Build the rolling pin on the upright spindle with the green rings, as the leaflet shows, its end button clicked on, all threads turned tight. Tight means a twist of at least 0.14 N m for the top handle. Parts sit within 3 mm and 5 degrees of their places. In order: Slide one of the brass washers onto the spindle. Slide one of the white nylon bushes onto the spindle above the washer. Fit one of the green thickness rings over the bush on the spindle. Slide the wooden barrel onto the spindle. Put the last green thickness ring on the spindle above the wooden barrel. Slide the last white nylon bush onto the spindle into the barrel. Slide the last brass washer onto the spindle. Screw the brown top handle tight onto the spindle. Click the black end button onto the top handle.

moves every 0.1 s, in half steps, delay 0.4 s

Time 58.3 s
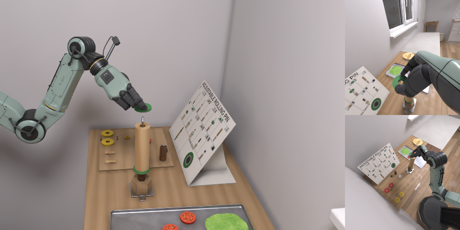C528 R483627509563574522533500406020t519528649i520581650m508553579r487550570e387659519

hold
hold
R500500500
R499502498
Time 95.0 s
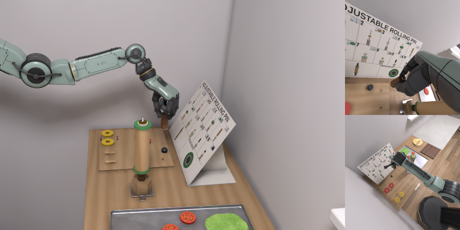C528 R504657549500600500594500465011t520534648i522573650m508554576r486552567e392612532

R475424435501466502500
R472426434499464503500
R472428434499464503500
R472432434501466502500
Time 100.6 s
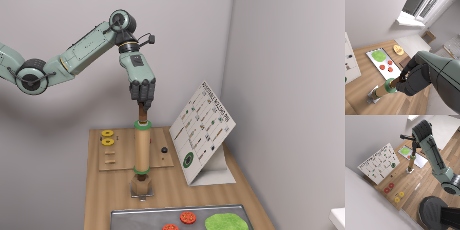C528 R485624503500600501544500410011t520534648i521574650m508554576r486552567e395612519

R498500501500420500500t500495500i499505500m500500501r500499501
R497498499500414500500t499495500i499507499m500498505r500498505
R499498498502410499500i499507499m500498509r501497508
R499500498502408499500t499500500i499503500m500499506r501497508
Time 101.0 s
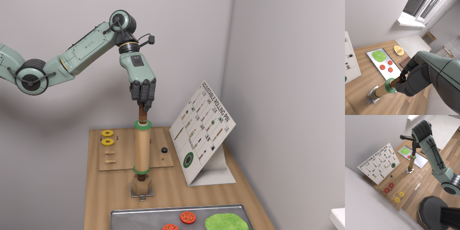C528 R485624503500600500553500415014t520532648i521576650m508554576r486552567e394612519

R500500500502408499500t499502500r500499506
R500500500502408499500i500498500m500500503r500500504
R501498497504408499500r500500503
R501498497504410500500t500501500
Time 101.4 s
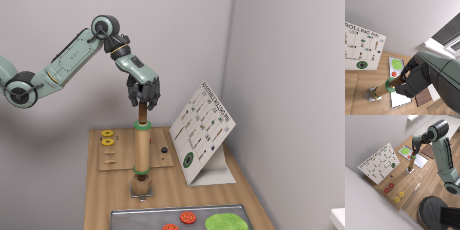C528 R485624503499600499594500466021t520528648i520583650m508552582r486549573e389620511

R499498498503412501500m499500503
R500498500502416499500
R500498500504432499500t500502500i500498500m500501503
R500498500503464501500t500504500i500496500m500501502
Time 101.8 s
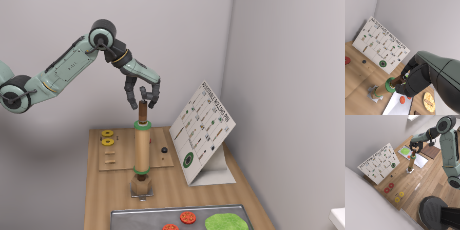C528 R485624503500600499594501534019t519530649i520583650m508552586r487549579e390619499

R499498498501488502500t500504500
R498498501500496500500t500504500i500496500
R498498501502498499500t500504500i500496500
R500500500502498499500i501496500
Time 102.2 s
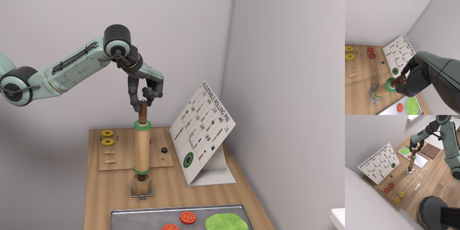C528 R485624503500600500562500578017t519531649i520582650m508552588r487548579e396609492

R500500500500512500500t500499500i500499500
R500500500500546500500t501505499i501495499m500500499r500500499
R498502501500572500500t501511497i501489497m500500496r500500497
R499500503500582500500t502515496i502486496r500500496
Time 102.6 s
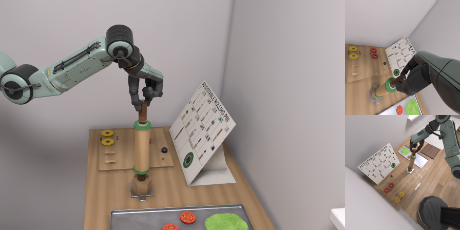C528 R485624503500600500559500580011t520535649i520578650m508553589r487548579e397607491

R499500503498586501500m500500496
R500500500498590501500t502515496i502485496m500500496r500500497
R501500502498590501500m500500496r500500497
R501498502498590501500m500500496r500500497
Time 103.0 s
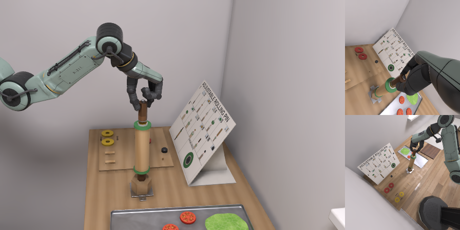C528 R485624503500600500585500552010t519536648i521577650m508553587r487548577e393614494

R501500502498592501500i502486496m500500496r500501497
R501500502497590499500r500501497
R501498502496590501500m500500497r500501497
R500498500497588503500m500501497r500501497
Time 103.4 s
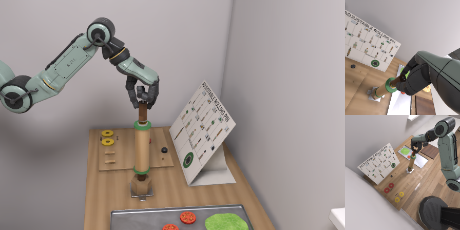C528 R485624503500600501599501487009t519536648i521576650m508553582r487549573e388621503

R500498500496582501500t502512497i502489497
R500498500498552501500t501504499i501496499m500500501r500500501
R501498502498520501500t500499500i500501500
R500498500498506501500
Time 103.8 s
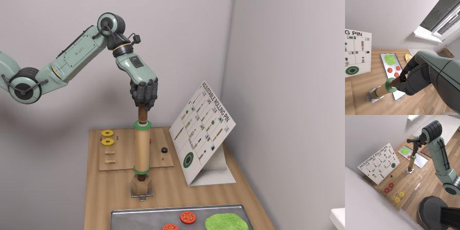C528 R485624503500600501569501427010t519536648i521576650m508553578r487550570e391618514

R500498500498496501500t500499500i499501500
R500500500500464500500
R500500500500432500500t500498500i499503500
R497500499500416500500t500496500i499504500
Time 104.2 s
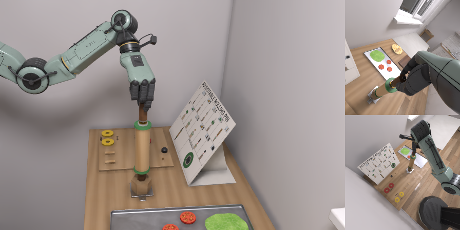C528 R485624503500600500542500409012t519534649i521577650m508553578r487550570e395611519

R497500499500412500500
R499500498502410499500i500502500m500499503r500499503
R500500500502408499500m500499506r500499506
R500500500502406499500m500500505r500499507
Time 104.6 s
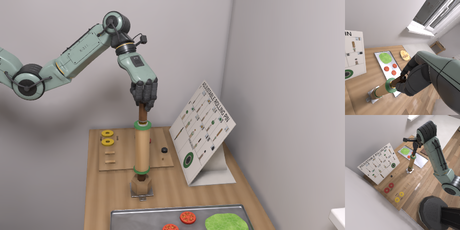C528 R485624503500600500570500428014t519533649i520579650m508553578r487550570e392616517

R499500498503406501500m500501505r500500506
R499498498503408501500m500501504r500500504
R499500498504412499500t501500500m500500503
R502500499504414499500m500500503
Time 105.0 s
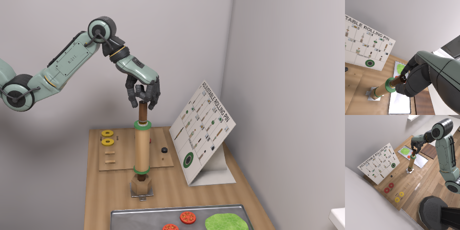C528 R485624503500600499599500489018t519530649i520582650m508552582r487549574e388621507

R500498500503418501500t501501500i500498500m500500503
R499498498503444501500t500505500i500494500
R499498498502476499500
R498498501502492499500t500504500i501494500
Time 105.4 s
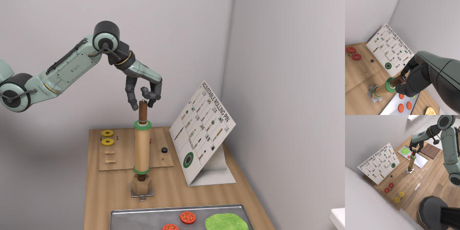C528 R485624503500600499584500555019t519530649i520582650m508553587r487549579e391616496

Rt500504500i500499500
R500500500500498500500t500503499i501494498
Rt501509498i502489497m500500497r500500497
R500500500500524500500t501514496i502483495m500499496
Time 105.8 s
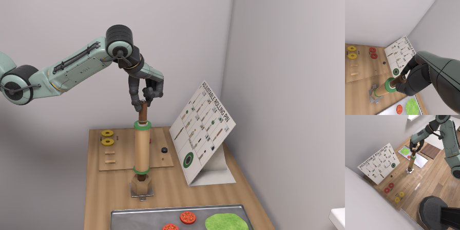C528 R485624503500600500560500580013t520534649i520578651m508553589r487549579e396607491

R498500501500558500500t501515496r500500496
R496500501500578500500i502485496m500500496r500500497
R498498501500586500500t502515496m500500496r500500497
R501500502500590500500m500500496r500500497
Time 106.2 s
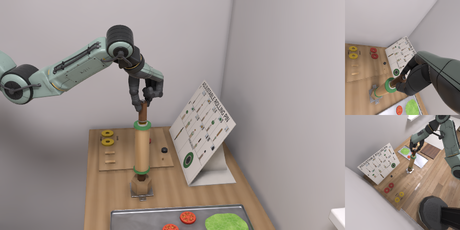C528 R485624503500600500561500579011t520534649i521576650m508553588r487549578e397607491

R501500502498590501500m500500496r500500497
R500500500498590501500m500500496r500501497
R500500500498590501500
R501498502498592501500m500500497r500501497
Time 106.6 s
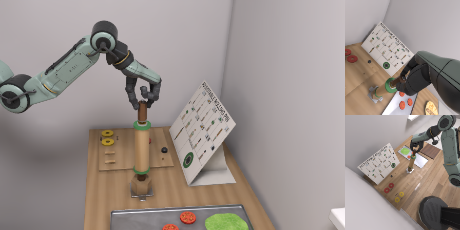C528 R485624503500600501595500531010t519535648i521575650m508553583r487549574e391617497

R501500502496590501500
R501500502496588501500m500501498r500501497
R499498503496588501500
R499498503498572501500
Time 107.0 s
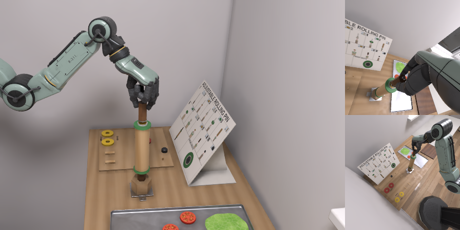C528 R485624503500600502593501464010t519535648i521575650m509553579r487550571e388621507

R501498502498536501500
R500498500
hold
hold
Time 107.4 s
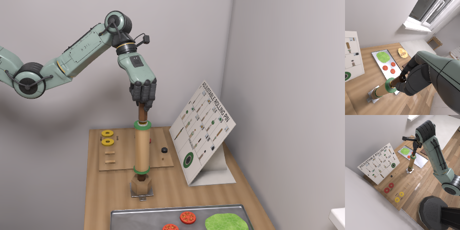C528 R485624503500600501552501414010t519535648i521575650m509554577r487551568e393615517

hold
hold
hold
hold
hold
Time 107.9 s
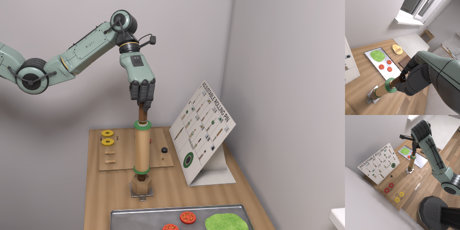C528 R485624503500600500544500410011t519535648i521575650m509554577r487551567e395612519

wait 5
R500498500500502500500t502509498i501491498r500501500
R500500500500504500500t500502500i500498500r500501500
R500500500500504500500t500499500i500501500r500499500
R498500501500498500500r500499500
R501502502500466500500t500499500i500501500
R500502500500432500500
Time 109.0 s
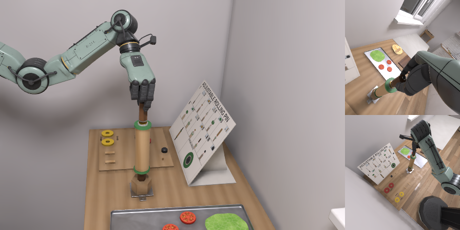C528 R485624503500600500543500410011t520535649i521576650m509554577r487551567e395612519

R497500499500416500500t500496500i499504500
R497498499502410499500i499505499m500499505r500499505
R499500498502410499500r500498507
R499502498502408499500t501500500m500497506r500498509
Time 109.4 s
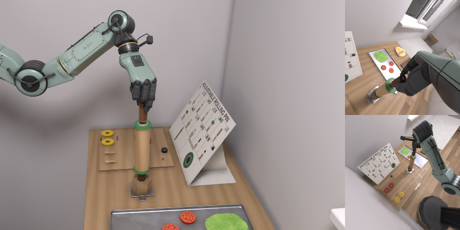C528 R485624504500600500558500418013t519533649i521577651m509554577r487550567e394613519

R499502498502406499500m499500507r500499507
R499498498502408499500t500501500r500500505
R499498498502410499500m499502504
R499500498503412501500i500499500m500500503
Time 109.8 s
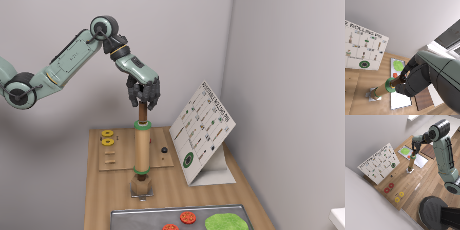C528 R485624503500600499596500472019t519529649i520582650m509552581r487549573e389621510

R502500499503414501500m500500503r500500501
R500500500504418500500t500501500
R499498498504444500500t500505500i500496500
R499498498502476499500i500496500
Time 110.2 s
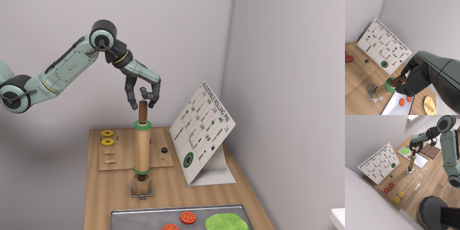C528 R485624503500600498592501540018t519530649i520583650m508552587r487548579e390619498

R498498501500492500500t500505500i500495500
Rt500504500i501495500
R500500500500498500500t500501500i500499500
Rt501506498i501494498m500500499r500500499
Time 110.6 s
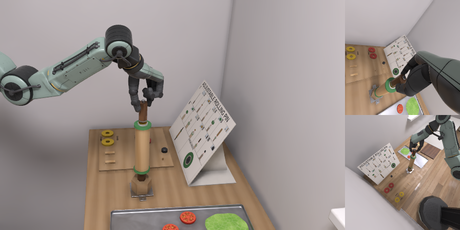C528 R485624503500600500561500579015t519533649i520581650m508552589r487548580e396608491

R500500500500526500500t501512496i501489496m500500496r500500496
R498500501500560500500t501515496i502485496
R498500501500576500500i502487496m500500496r500500496
R499500503500584500500t502514496m500500496r500500497
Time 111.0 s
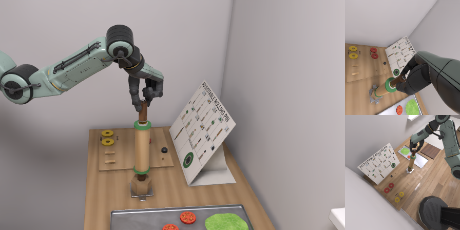C528 R485624503500600500559500581012t519535649i521579650m508552589r487548580e397607491

R499500503500588500500i502487496m500500496r500500497
R501500502500590500500m500500496r500500497
R501498502498590501500m500500496r500501497
R501498502496590501500
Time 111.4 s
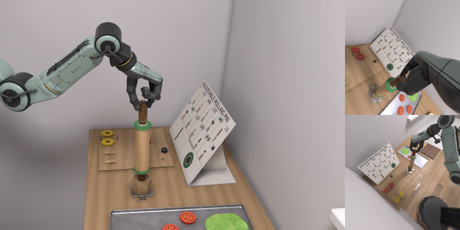C528 R485624503500600500588500547009t519537648i521577650m508552585r487548575e392615494

R501498502496590500500m500500496r500501497
R501498502497590499500
R501498502498590501500
R501498502497588503500m500502498r500501498
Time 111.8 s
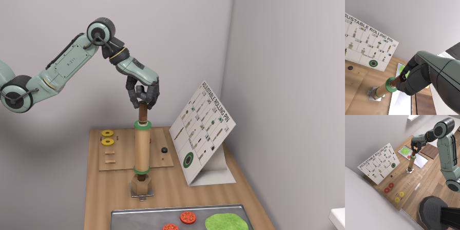C528 R485624503500600501598501480009t519537648i521577649m508552580r487549571e388621504

R501498502496570501500t501508498i501493498m500501500r500501499
R501498502498538501500t500501500i500499500m500500501r500500501
R500498500498514501500t500499500i500501500m500499501
R499498498498504501500r500499501
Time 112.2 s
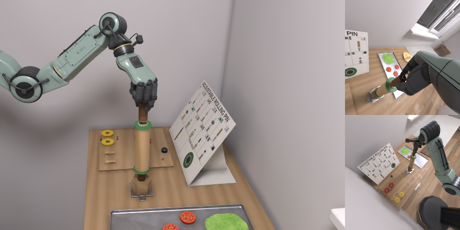C528 R485624503500600501564501423009t519537648i521577649m508553577r487550569e391618515

R500500500500486500500t501499500i500501500
R501500502500450500500i500501500
R500500500500422500500t501498500i500502500
R499500496500412500500i500501500
